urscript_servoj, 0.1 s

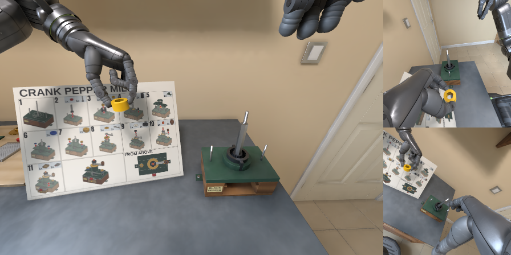R joints 169 27 -76 89 -61 116 -108, 302 -82 386, -2 -1 -100, 100 0 -2, 96, tips 15 -12 123, 21 106 124, 4 106 125, -13 107 122, -28 104 102. L joints -41 144 86 62 151 -96 -18, 491 154 266, -43 -17 -89, -35 94 -1, 13, tips 15 -27 124, 15 -65 125, 7 -45 63, -10 -42 56, -22 -42 51. Torso joints 133. Base. Head 0 17. Camera 214 7 367, 86 0 -52, 0 -100 1
servoj([2.9582, 0.4672, -1.3349, 1.5455, -1.0707, 2.0175, -1.8913]) # right
rq_move(0) # right
set_thumb([0.015, -0.012, 0.123]) # right
set_index([0.021, 0.106, 0.124]) # right
set_middle([0.004, 0.106, 0.125]) # right
set_ring([-0.013, 0.107, 0.122]) # right
set_little([-0.028, 0.104, 0.102]) # right
servoj([-0.7223, 2.5160, 1.4930, 1.0867, 2.6340, -1.6828, -0.3140]) # left
rq_move(219) # left
set_thumb([0.015, -0.027, 0.124]) # left
set_index([0.015, -0.065, 0.125]) # left
set_middle([0.007, -0.045, 0.063]) # left
set_ring([-0.010, -0.042, 0.056]) # left
set_little([-0.022, -0.042, 0.051]) # left
set_torso([0.133])
set_base([0.000, 0.000, 0.0000])
set_head([-0.0008, 0.2965])

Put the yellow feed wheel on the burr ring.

servoj([2.9562, 0.4813, -1.3332, 1.5527, -1.0707, 2.0180, -1.8938]) # right
servoj([-0.7208, 2.5266, 1.4921, 1.0845, 2.6331, -1.6806, -0.3096]) # left
rq_move(254) # left
set_thumb([0.016, -0.041, 0.120]) # left
set_index([0.017, -0.052, 0.121]) # left
set_ring([-0.010, -0.042, 0.057]) # left
set_little([-0.021, -0.042, 0.050]) # left
set_base([0.004, -0.026, -0.0800])
set_head([-0.0001, 0.2994])
